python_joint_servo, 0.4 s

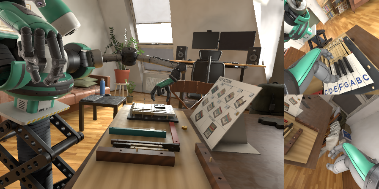R joints 140 97 -89 123 -90 90 -153, 421 -382 303, 1 0 -100, 100 -1 1, 21, tips 15 29 125, 24 65 126, 7 65 126, -10 40 66, -21 39 60. L joints 118 45 -122 53 126 -115 -157, 513 401 107, -3 -2 -100, 95 31 -3, 64, tips 15 -7 125, 24 -84 125, 6 -87 125, -10 -42 57, -22 -41 52. Torso joints 161. Base. Camera 712 -678 352, -28 94 -20, 96 29 5
right.servo_j([2.449, 1.691, -1.547, 2.147, -1.569, 1.577, -2.675])
right.gripper.move(0.021)
right.move_thumb(0.015, 0.029, 0.125)
right.move_index(0.024, 0.065, 0.126)
right.move_middle(0.007, 0.065, 0.126)
right.move_ring(-0.010, 0.040, 0.066)
right.move_little(-0.021, 0.039, 0.060)
left.servo_j([2.058, 0.791, -2.130, 0.927, 2.201, -2.012, -2.748])
left.gripper.move(0.064)
left.move_thumb(0.015, -0.007, 0.125)
left.move_index(0.024, -0.084, 0.125)
left.move_middle(0.006, -0.087, 0.125)
left.move_ring(-0.010, -0.042, 0.057)
left.move_little(-0.022, -0.041, 0.052)
torso.move(0.161)
base.move(0.000, 0.000, 0.000)

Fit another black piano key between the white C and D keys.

right.servo_j([2.449, 1.692, -1.547, 2.148, -1.569, 1.578, -2.674])
right.move_ring(-0.010, 0.040, 0.065)
right.move_little(-0.022, 0.039, 0.059)
left.servo_j([2.048, 0.682, -2.077, 0.954, 2.473, -1.820, -2.208])
left.move_index(0.024, -0.086, 0.125)
left.move_ring(-0.010, -0.040, 0.062)
left.move_little(-0.021, -0.039, 0.058)
